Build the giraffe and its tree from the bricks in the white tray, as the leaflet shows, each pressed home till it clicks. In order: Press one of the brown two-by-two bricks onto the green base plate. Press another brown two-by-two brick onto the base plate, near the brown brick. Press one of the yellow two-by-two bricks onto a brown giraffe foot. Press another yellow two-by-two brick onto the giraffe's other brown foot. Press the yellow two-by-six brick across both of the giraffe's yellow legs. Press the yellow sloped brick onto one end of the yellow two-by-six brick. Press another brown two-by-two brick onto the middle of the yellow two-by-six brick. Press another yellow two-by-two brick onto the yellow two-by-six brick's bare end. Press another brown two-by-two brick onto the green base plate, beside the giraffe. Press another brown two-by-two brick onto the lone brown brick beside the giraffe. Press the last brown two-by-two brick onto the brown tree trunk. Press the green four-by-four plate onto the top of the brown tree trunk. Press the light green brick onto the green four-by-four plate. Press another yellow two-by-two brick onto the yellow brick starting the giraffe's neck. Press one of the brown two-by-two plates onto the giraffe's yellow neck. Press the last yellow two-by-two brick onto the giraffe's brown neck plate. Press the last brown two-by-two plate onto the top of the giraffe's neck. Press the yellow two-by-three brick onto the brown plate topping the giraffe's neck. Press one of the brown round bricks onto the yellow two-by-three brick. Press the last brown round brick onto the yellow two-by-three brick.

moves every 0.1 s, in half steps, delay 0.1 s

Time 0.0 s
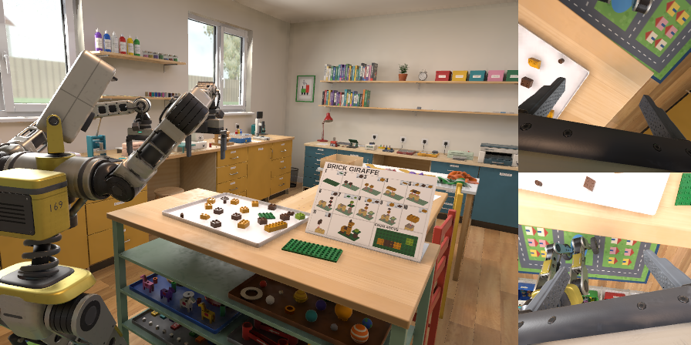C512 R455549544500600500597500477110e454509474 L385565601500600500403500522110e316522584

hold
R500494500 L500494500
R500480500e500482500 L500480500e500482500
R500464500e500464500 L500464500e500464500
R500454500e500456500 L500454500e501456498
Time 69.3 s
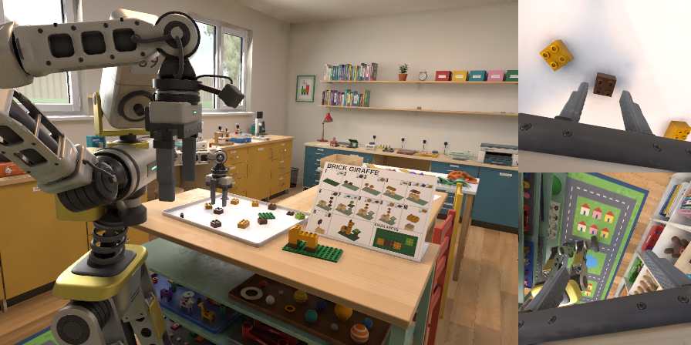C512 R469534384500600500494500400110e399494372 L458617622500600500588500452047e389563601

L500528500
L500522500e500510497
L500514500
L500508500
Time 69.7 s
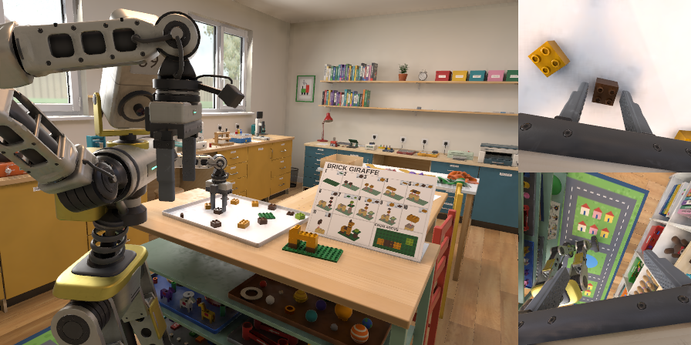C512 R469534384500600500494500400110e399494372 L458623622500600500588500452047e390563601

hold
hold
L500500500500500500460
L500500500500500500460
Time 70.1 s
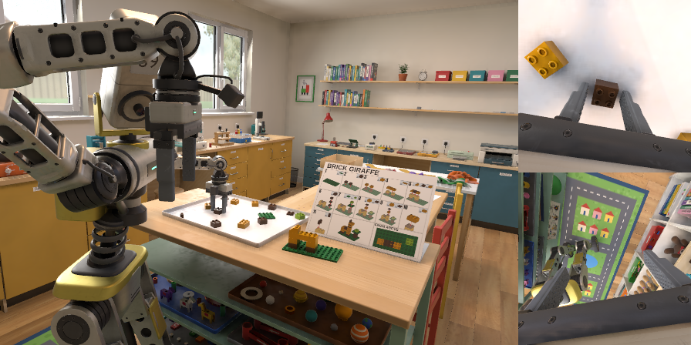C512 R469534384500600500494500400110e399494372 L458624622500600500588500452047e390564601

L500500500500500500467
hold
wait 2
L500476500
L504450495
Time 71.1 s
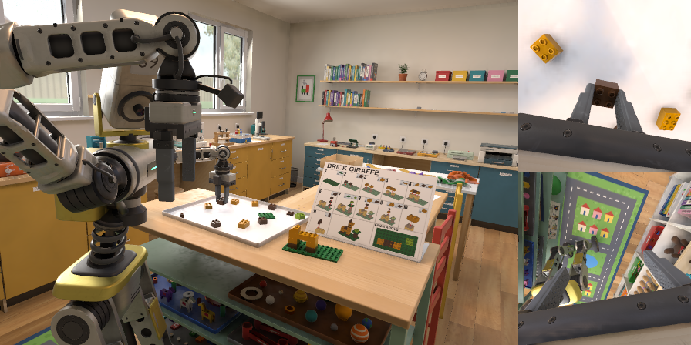C512 R469534384500600500494500400110e399494373 L464610616500600500583500445030e392562603

L561470436500534500500
L562476435499534502500
L563478433499534502500
L560478433498534499500
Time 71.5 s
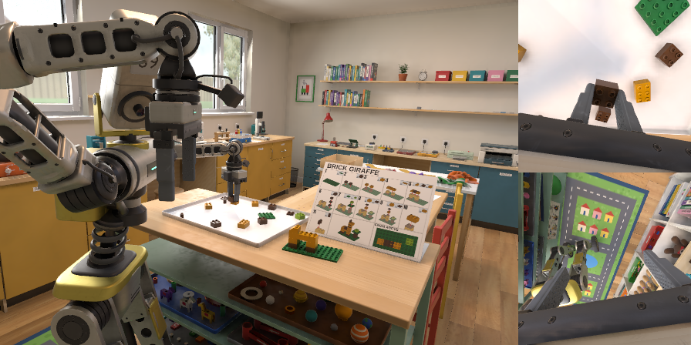C512 R469534384500600500494500400110e399494373 L477603602499600500567501425030e404557608

L560478433498534499500
L563482433500534500500
L563484433500534500500
L563486433498534499500
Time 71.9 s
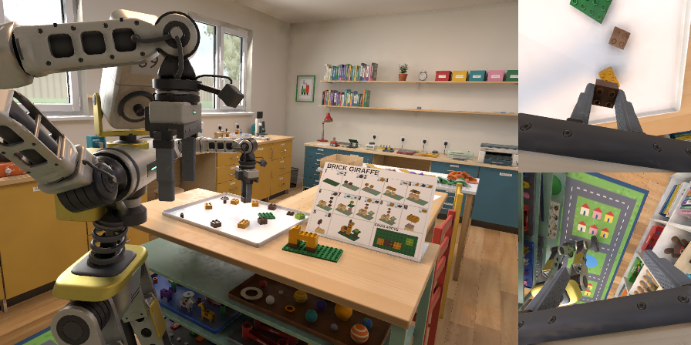C512 R469534384500600500494500400110e399494373 L491599588499600501545501411030e421549610

L563488433498534499500
L563490433498534499500
L565494432500534500500e585458473
L565496432501534498500
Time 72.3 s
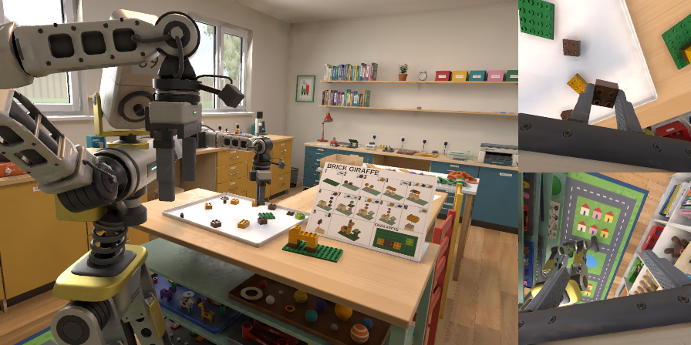C512 R469534384500600500494500400110e399494373 L505597573499600500520500402030e439541607

L563496433500532497500
L563500433498532499500
L565502432500534500500
L565506432500534500500
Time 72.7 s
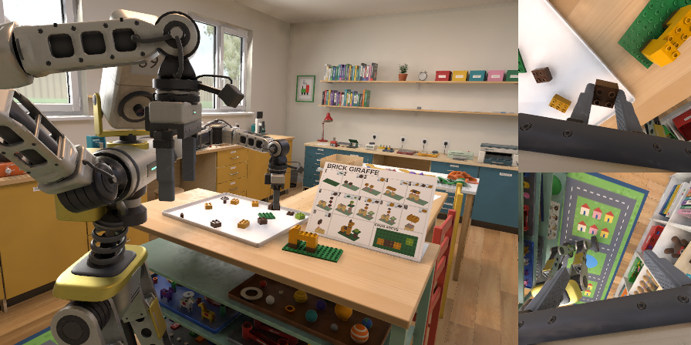C512 R469534384500600500494500400110e399494373 L519596558500600500494500400030e458533599

L563506433498534499500
L562506435498534499500
L558508436500532500500
L553514442501528498500
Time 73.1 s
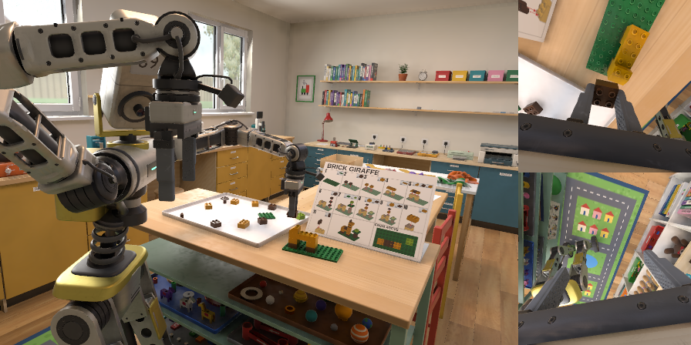C512 R469534384500600500494500400110e399494373 L533598543499600500469500405030e474532586

L539518457500520497500e535504454
L525518474498510499500
L512512489498504499500
hold
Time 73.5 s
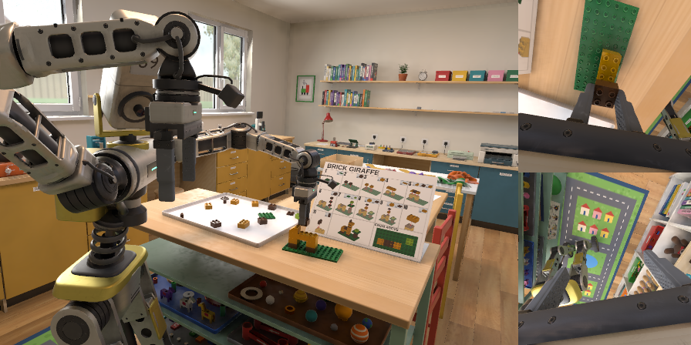C512 R469534384500600500494500400110e399494373 L541601534500600500457500410030e482533575

hold
L500498500
hold
L501504498
L503508500502500501500
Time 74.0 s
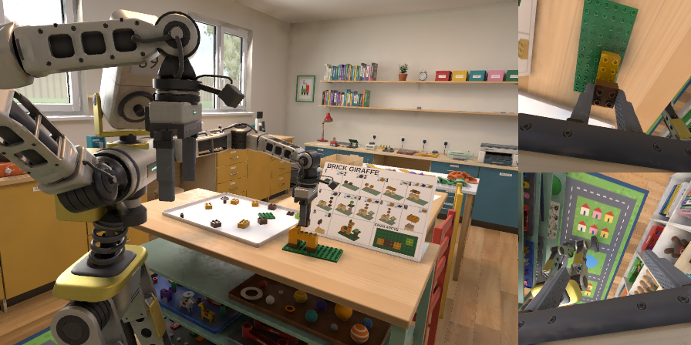C512 R469534384500600500494500400110e399494373 L541601534500600500456500410030e482534575

L503516500
L500520500
L499520502
L499518502
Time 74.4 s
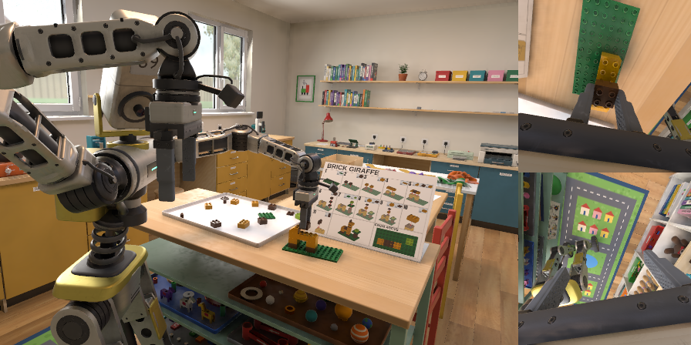C512 R469534384500600500494500400110e399494373 L541604534500600501456500410030e483535574

L499512502
L499506502
L498504499
L498508499
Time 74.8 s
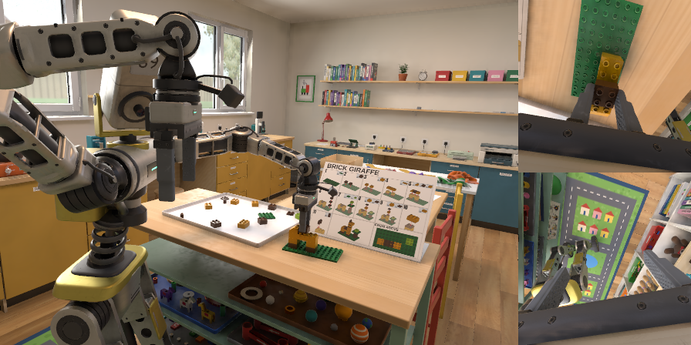C512 R469534384500600500494500400110e399494373 L541607534500600501457500410030e483536574

L500512500
L500514500
L500518500
L500520500
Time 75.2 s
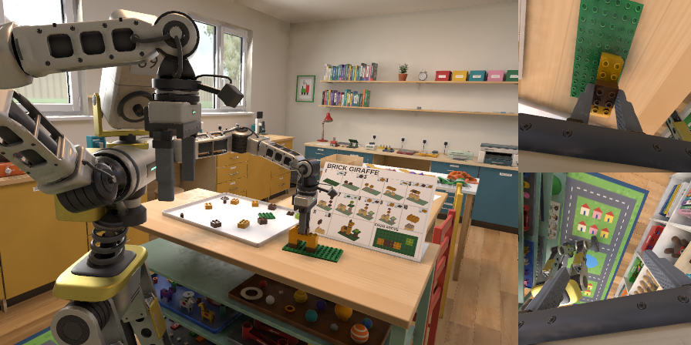C512 R468534384500600500494500400110e399494373 L541608534500600501457501410030e483537574

L500516500
hold
L500510500
L500504500
L500502500
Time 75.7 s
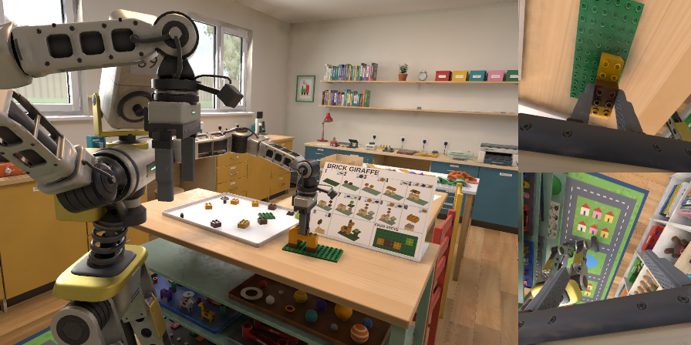C512 R468534384500600500494500400110e399494373 L541609534500600501456501410030e483537574

hold
hold
L500502500500500500514
hold
hold
